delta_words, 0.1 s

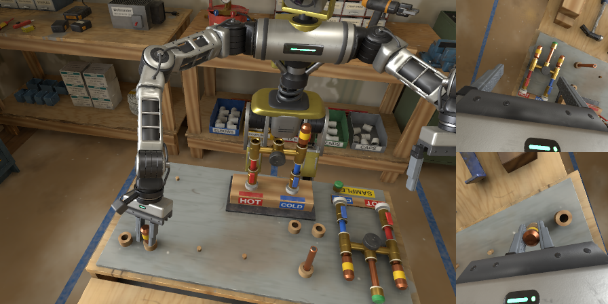R -205 680 418, -14 93 -35, -93 0 37, 24. L 449 474 421, 0 93 -36, -100 0 2, 110. Base. Camera 739, 0 67 74, 100 0 0

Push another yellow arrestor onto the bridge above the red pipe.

R up 20 close 10 L right 0 B500500500
